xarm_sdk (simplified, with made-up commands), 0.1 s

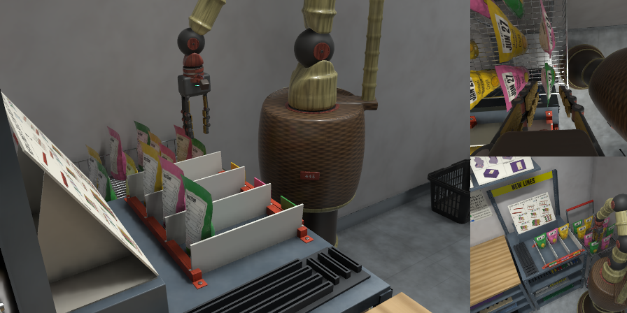R 184 -365 110, 0 0 -100, -63 78 0, 46. Base. Camera 1493 -22 600, -90 -15 -40, -15 99 -3
arm.set_servo_cartesian([184.2, -365.0, 109.7, 179.7, -0.1, -141.2])
arm.set_gripper_position(293)
base.move(0.0, 0.0, 0.0)

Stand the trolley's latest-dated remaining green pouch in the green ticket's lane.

arm.set_servo_cartesian([185.0, -365.5, 88.3, 179.7, -0.1, -141.2])
base.move(-0.1, -0.1, 0.0)
